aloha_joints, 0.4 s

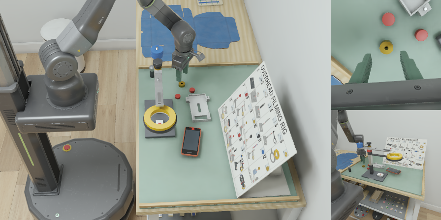R joints -24 51 91 0 38 -123, 531 141 72, -1 0 -100, -54 -84 0, 49. Torso joints 483. Base. Camera 411 -1125 1285, 2 66 -75, 100 -4 -1
[-0.423, 0.896, 1.582, 0.002, 0.667, -2.147, 0.45, 0.483, 0.000, 0.000, 0.000]

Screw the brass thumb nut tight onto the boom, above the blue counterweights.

[-0.423, 0.907, 1.584, 0.002, 0.654, -2.147, 0.45, 0.483, 0.000, 0.000, 0.000]
